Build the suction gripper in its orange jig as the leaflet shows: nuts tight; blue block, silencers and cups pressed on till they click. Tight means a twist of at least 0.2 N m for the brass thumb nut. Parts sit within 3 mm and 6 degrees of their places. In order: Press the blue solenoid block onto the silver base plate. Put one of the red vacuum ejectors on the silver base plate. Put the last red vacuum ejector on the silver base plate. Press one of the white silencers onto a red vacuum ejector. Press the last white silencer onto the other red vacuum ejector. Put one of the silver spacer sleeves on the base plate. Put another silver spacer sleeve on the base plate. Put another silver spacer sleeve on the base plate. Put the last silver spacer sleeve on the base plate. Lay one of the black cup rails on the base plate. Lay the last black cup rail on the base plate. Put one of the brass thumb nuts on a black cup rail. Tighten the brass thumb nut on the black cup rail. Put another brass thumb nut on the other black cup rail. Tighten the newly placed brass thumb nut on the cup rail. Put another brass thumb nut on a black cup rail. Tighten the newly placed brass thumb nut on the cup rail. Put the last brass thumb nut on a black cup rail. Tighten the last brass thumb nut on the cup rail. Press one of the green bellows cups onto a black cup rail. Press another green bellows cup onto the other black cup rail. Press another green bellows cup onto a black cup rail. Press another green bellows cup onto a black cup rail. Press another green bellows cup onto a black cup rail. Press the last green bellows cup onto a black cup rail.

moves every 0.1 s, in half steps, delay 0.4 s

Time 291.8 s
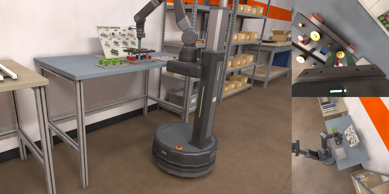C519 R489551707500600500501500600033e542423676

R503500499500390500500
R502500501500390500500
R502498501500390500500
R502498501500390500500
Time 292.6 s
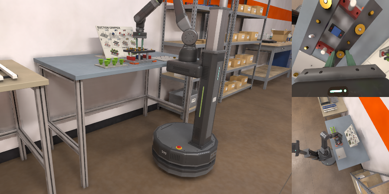C519 R489551707500600500400500501033e542423676

R502498501500388500500
R503498499500388500500
R503498499500390500500
R502498501500390500500
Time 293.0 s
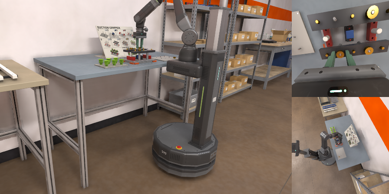C519 R489551707500600500432500427033e542423676

R502500501500390500500
R503500499500390500500
R503498499502398501500
R502498501502436501500
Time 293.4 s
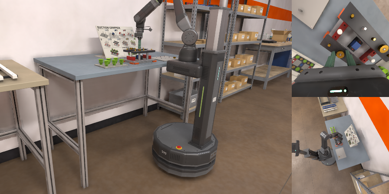C519 R489551707500600500508500400033e542423676

R502500501500476500500
R500500500
hold
R503498499500502500467
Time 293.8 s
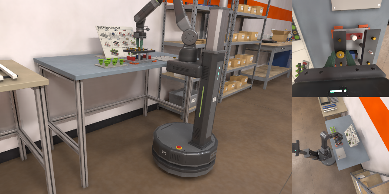C519 R489551707500600500578500437033e542423676

hold
hold
hold
hold
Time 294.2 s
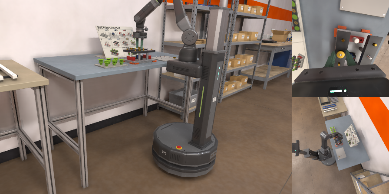C519 R489551707500600500584500446033e541423676

hold
R502498501499506502500
R502500501499542502500
R502500501500580500500
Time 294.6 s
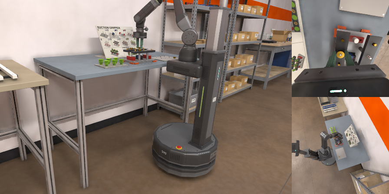C519 R489551707500600500584500445025e542423676

R502500501500596500500
R500500500500600500500
R500500500500602500500
R502500501500602500500
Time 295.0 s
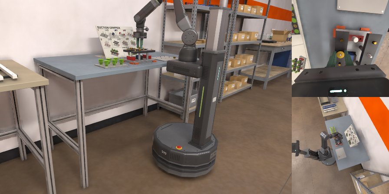C519 R489551707500600500576500435025e542423676

R502500501500600500500
R502498501500600500500
R502498501500600500500
R502498501500602500500
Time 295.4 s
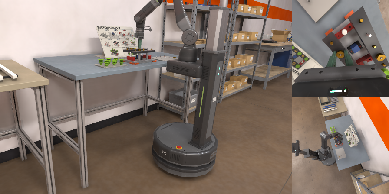C519 R489551707500600500511500401025e542423676

R502498501500602500500
R502498501500600500500
R502498501500600500500
R502498501500598500500
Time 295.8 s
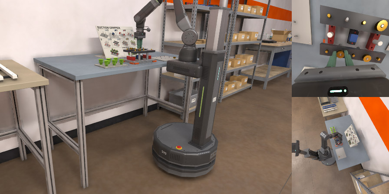C519 R489551707500600500440500420025e542423676

R502498501500586500500
R502498501500574500500
R502498501500568500500
R502498501500568500500
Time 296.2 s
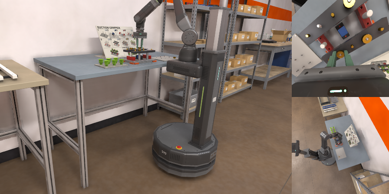C519 R489551707500600500401500483025e542423676

R502498501500568500500
R502498501500564500500
R503500499500548500500
R501500498500532500500
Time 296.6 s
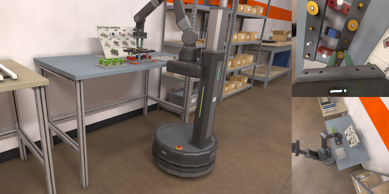C519 R489551707500600500409500541025e542423676

R500500500500524500500
R502500501500522500500
R502500501499522502500
R502500501502526501500
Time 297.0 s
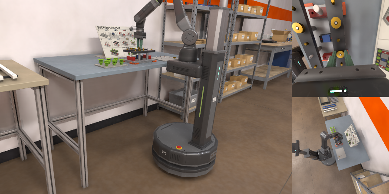C519 R489551707500600500435500576025e541423676

R502500501500542500500
R502500501500556500500
R500500500500548500500
R502500501500500500500
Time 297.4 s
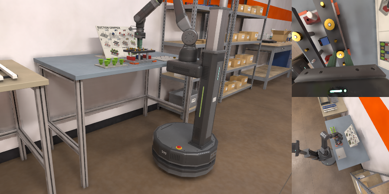C519 R489551707500600499449501586023e542423676

hold
hold
hold
hold
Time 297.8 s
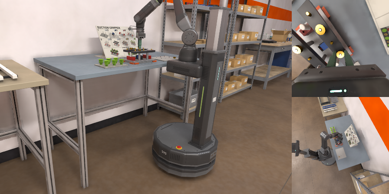C519 R489551707500600500479500598024e541423676

R502498501500500500516
hold
hold
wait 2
R503486499
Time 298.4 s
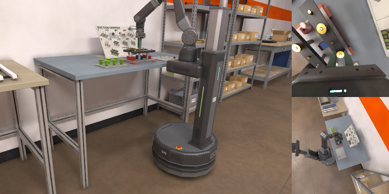C519 R489551707500600500472501596024e541423676

R503466499
R510462503502496501500
R521476508502488501500
R537492516500476500500
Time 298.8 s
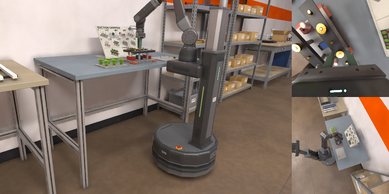C519 R489551707501600500472501596040e542423676

R554502522500464500500
R573506529500452500500
R587508536500444500500
R594510540500440500500
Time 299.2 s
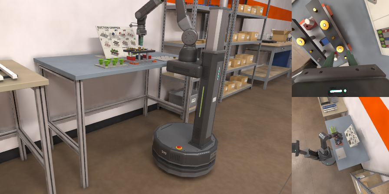C519 R492545708500600500466500594040e547420675

R594512540500438500500
R594512540500438500500
R594512540501438498500
R595512538501436498500
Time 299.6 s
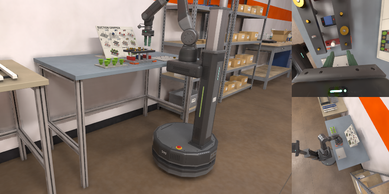C519 R508547715500600500434500575040e554418677

R594514540503436499500
R594514540503438499500
R594514540501438498500
R590516538501440498500
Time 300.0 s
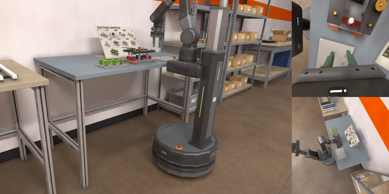C519 R528549724500600499407500537040e562417680

R584518537501442498500
R577522534501448498500
R566524528501456498500
R554528522501464498500
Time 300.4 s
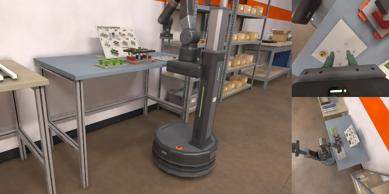C519 R549553732499600499400499491040e567416685

R540532518501472498500
R530532512501482498500
R519530507501488498500
R511526505503492499500
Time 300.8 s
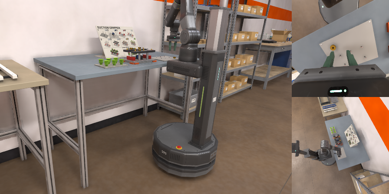C519 R564558739499600499410499456040e570418693

R505518503
R503510499500498500500
R501504498
hold
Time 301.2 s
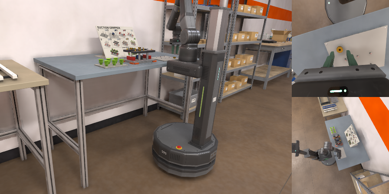C519 R570564742500600499417499444040e569421703

hold
hold
hold
R499500497
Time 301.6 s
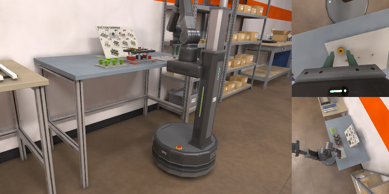C519 R570567742500600500418500443040e568423706

R497500496
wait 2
R500502500
R498516499
R498532499
R498532499
